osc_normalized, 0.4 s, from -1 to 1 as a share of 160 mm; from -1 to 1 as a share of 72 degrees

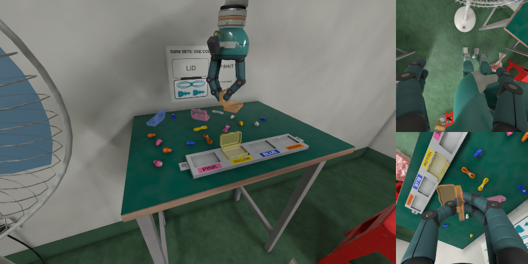R 394 -387 135, 1 0 -100, 98 21 1, 0, tips 0 -7 145, 12 7 146, -12 8 146. L 259 169 317, -1 0 -100, 0 -100 0, 126, tips 0 75 145, 12 -74 147, -12 -74 147. Base. Head -45 31. Camera 172 -64 247, 61 -61 -51, -71 -71 0

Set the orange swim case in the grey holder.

[-0.489, -0.432, 0.051, -0.002, -0.004, -0.318, 0.99, 0.000, 0.000, 0.000, 0.000, 0.000, 0.000, 0.000, 0.000, 0.000, 0.000, 0.000, 0.000, 0.000, 0.000, 0.000, -1.00, 0.000, 0.000, 0.000, 0.000, 0.000, 0.000, 0.000, 0.000, 0.000, 0.000, 0.000, 0.000, 0.000, 0.000]
